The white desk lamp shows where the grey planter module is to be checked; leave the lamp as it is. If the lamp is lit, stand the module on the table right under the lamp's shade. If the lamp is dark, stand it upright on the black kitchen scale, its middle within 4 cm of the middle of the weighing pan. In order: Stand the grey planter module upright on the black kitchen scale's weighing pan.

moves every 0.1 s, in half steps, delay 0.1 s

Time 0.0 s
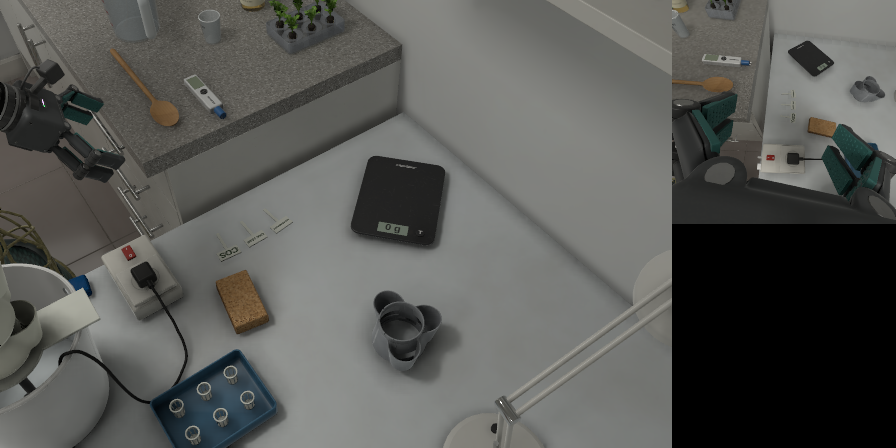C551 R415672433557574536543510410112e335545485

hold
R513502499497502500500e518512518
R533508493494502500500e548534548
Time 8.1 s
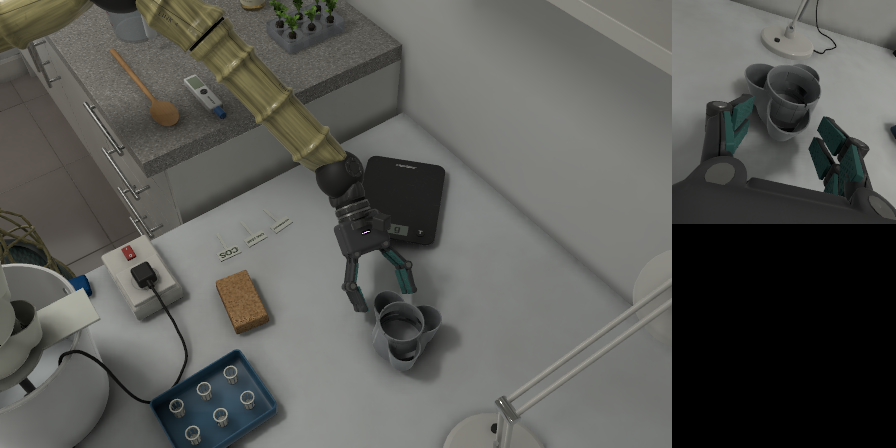C551 R524744407534557425409499459082e418634486

hold
hold
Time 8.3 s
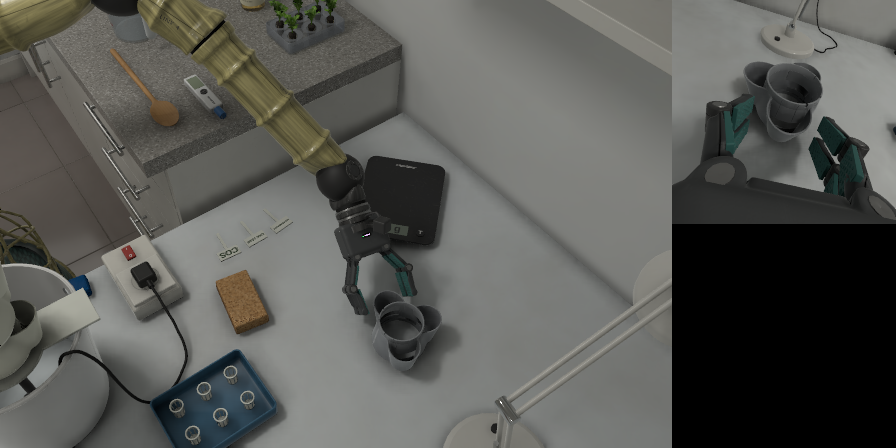C551 R524745407534557425409499459082e419634485

hold
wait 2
R497498500
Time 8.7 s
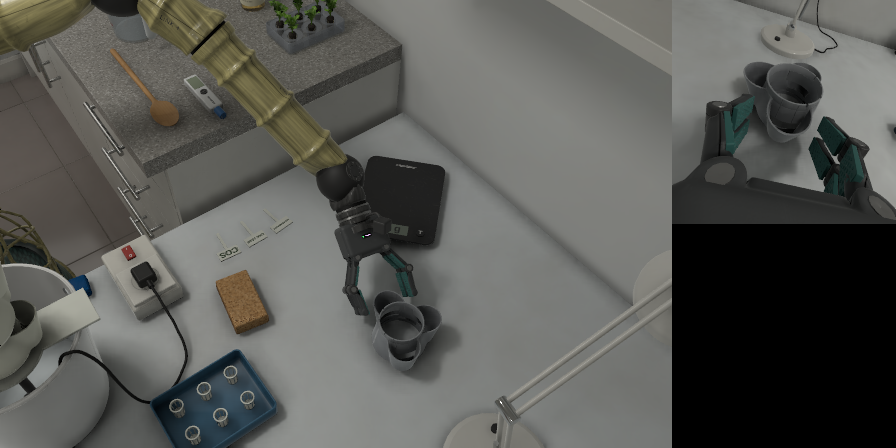C551 R525745407534557425409499458082e419634485

hold
hold
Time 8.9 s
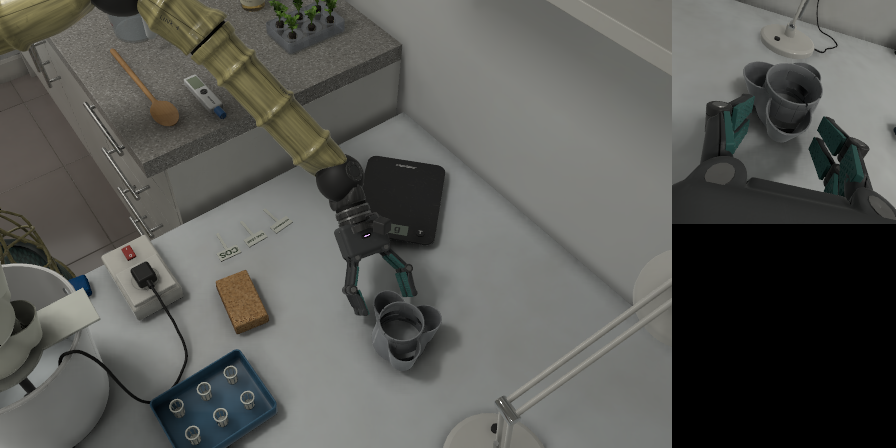C551 R524745407534557425409499458082e419634485

hold
R497500500501500499467
hold
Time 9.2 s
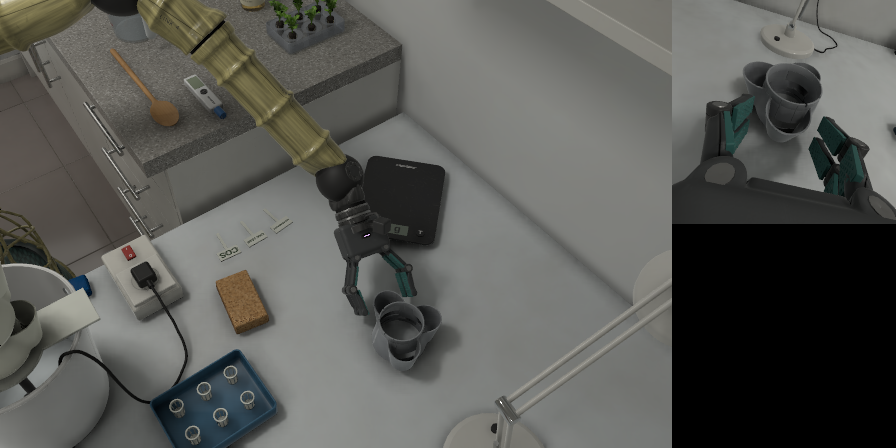C551 R524745407534557425409500458082e419634485

R499500499
R500502500
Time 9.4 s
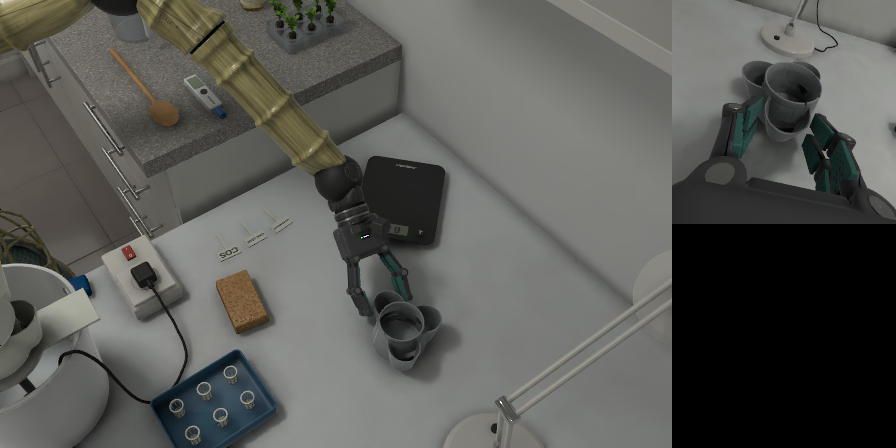C551 R524745407534557425409500458054e419634485

hold
R499502501
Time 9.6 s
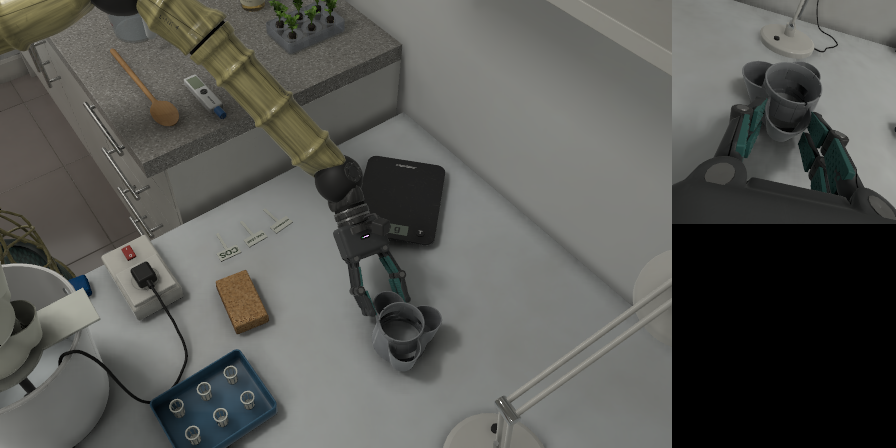C551 R524745407534557425409500458054e419634485

R499502501500500500493
R499502501500500500504
hold
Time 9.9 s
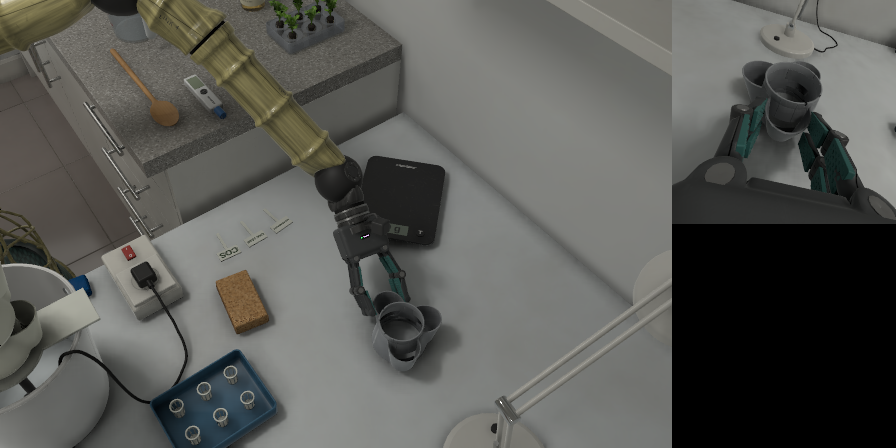C551 R524745407534557425409500458054e419635486

hold
R499502499
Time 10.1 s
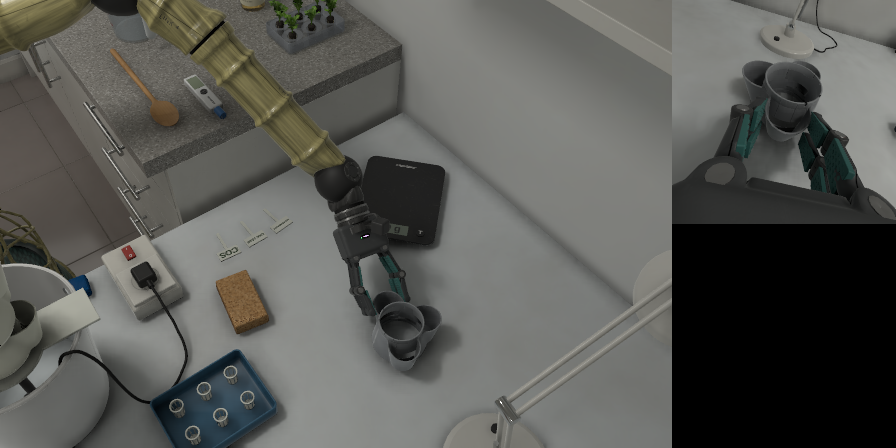C551 R524745407535557425409500458054e418635486

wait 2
R499486501
R499470504
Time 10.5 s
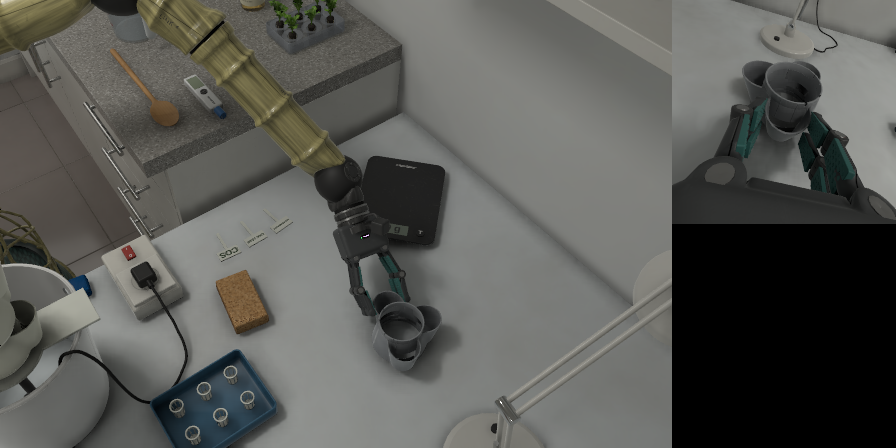C551 R524745407534557425409500458054e418635486

R500456508
R499456513
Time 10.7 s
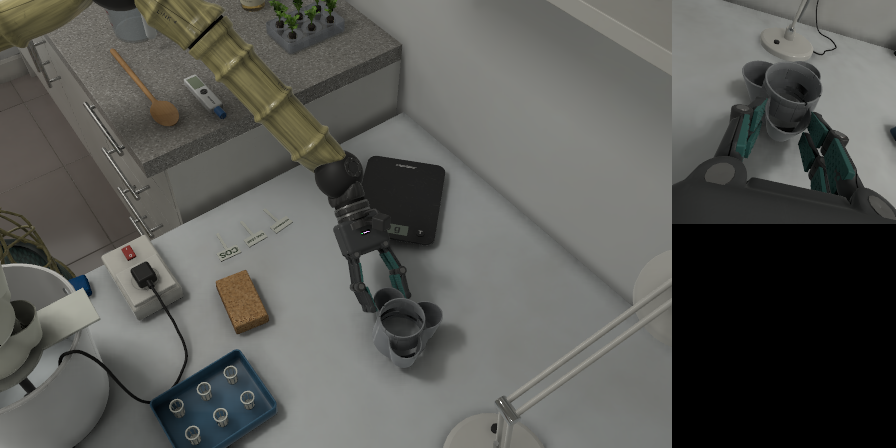C551 R524741407534557425409500458054e418632486

R500468514
R500482511
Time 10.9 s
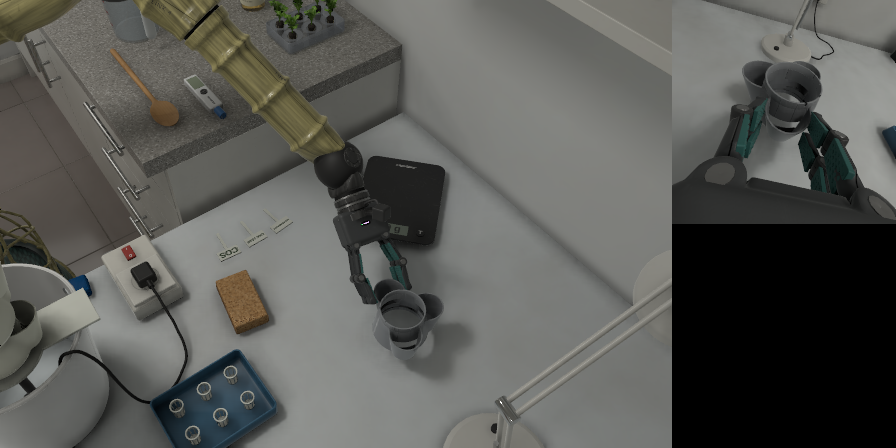C551 R524737409535557425409500458054e417628486

R500490506
hold
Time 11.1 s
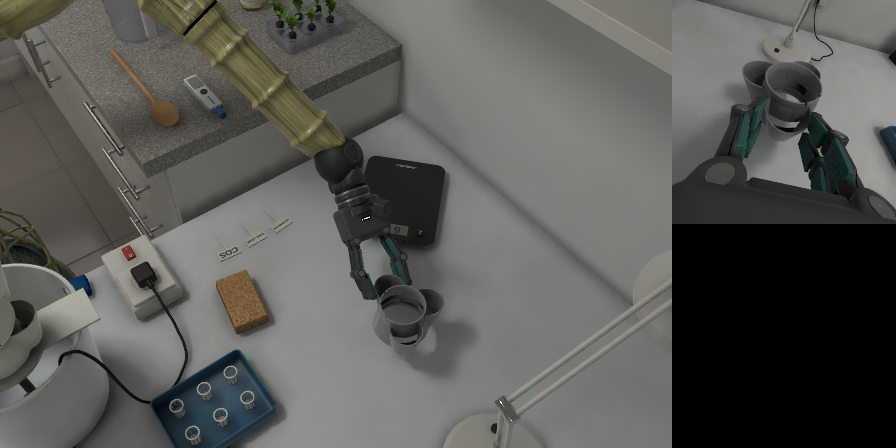C551 R524736409534557425409500458054e416627486

hold
hold
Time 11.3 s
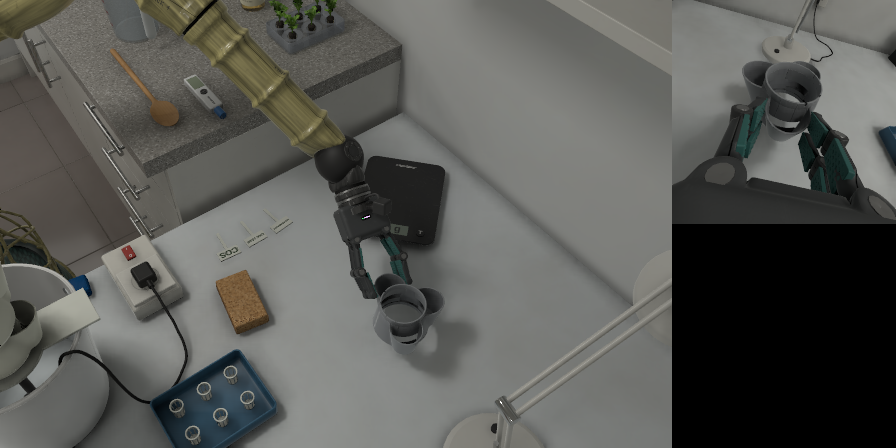C551 R524735410534557425409500458054e416626486

R507492507500494500500
R520484514500484500500
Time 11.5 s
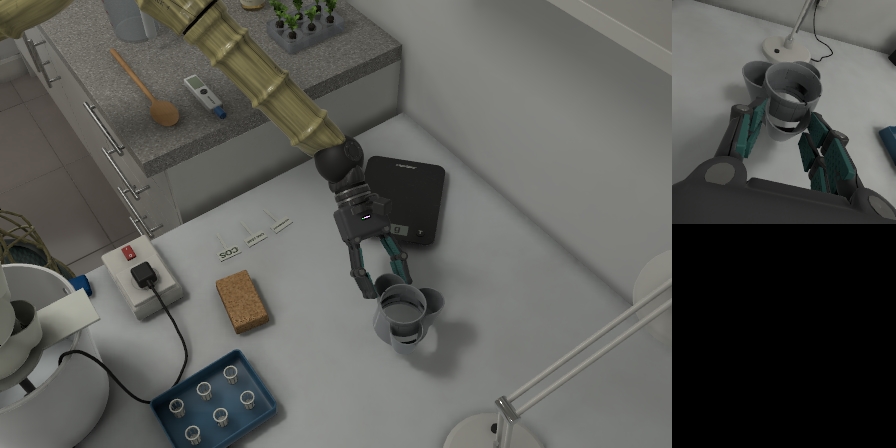C551 R525735410535557425409500458054e416626486

R531472523500476500500
R538464530499470499500
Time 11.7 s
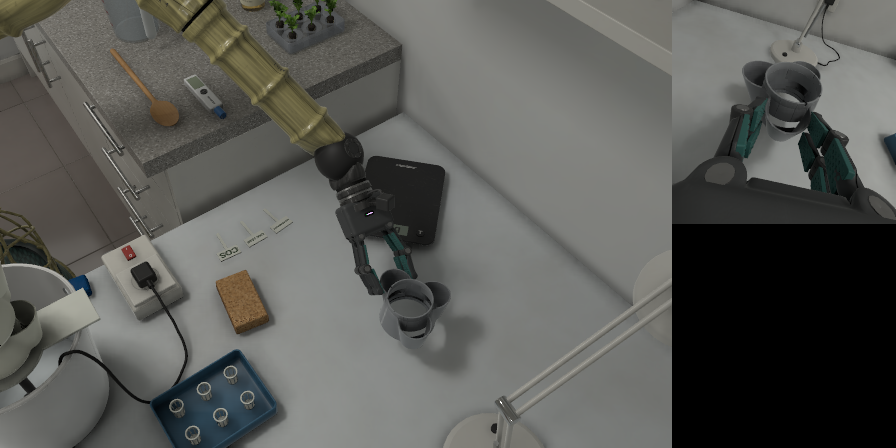C551 R527733412540557428413500452054e416625486

R542460534499466499500
R544460535500462500500
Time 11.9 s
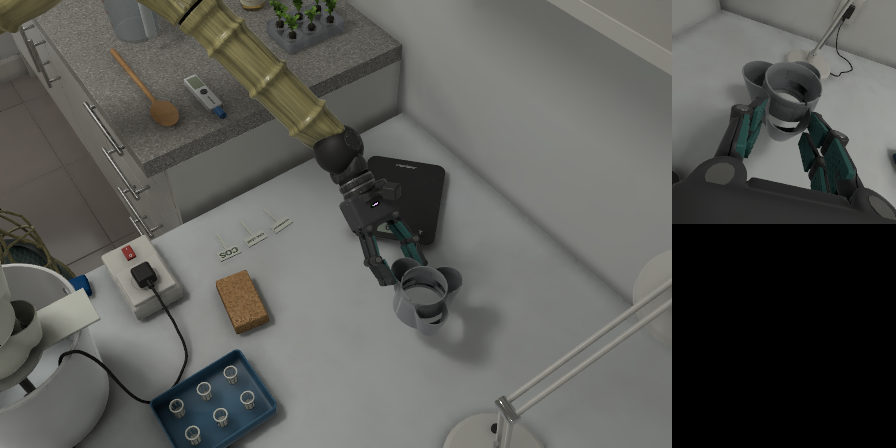C551 R532729415548557433419500442054e415623488

R542462537500462500500
R540462537500462500500
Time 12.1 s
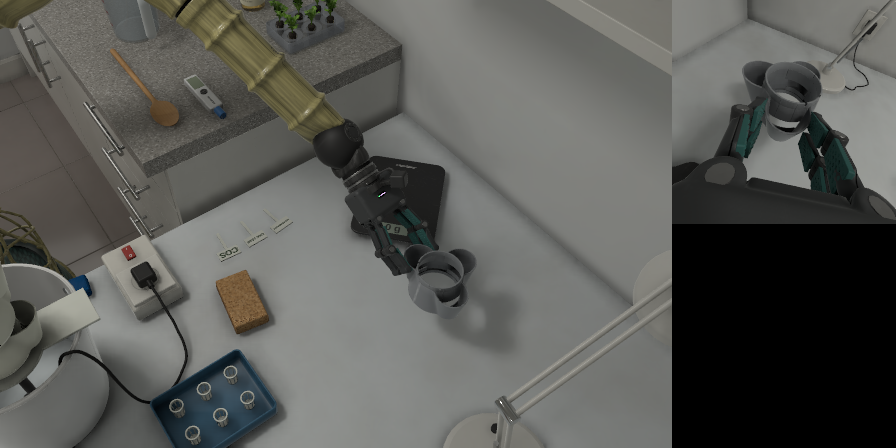C551 R537725419557557441428500431054e413621489

R535466541500462500500
R533470541500462500500
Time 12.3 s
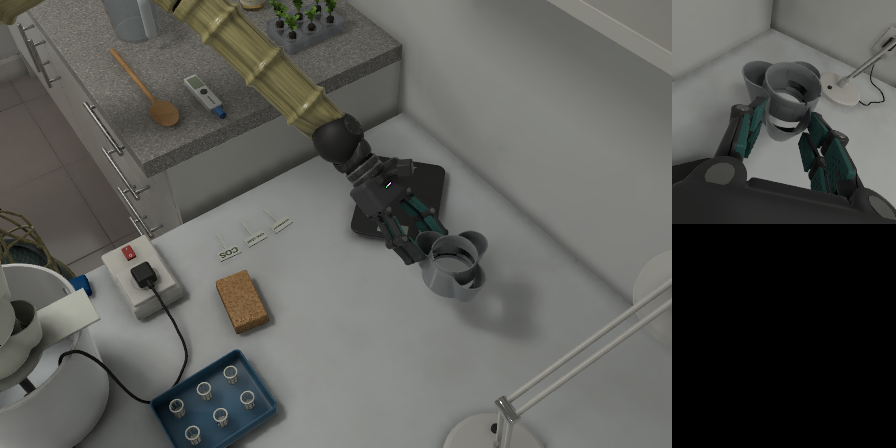C551 R542721423565557449439500421054e412620490

R527474538499462499500
R521478541499462499500
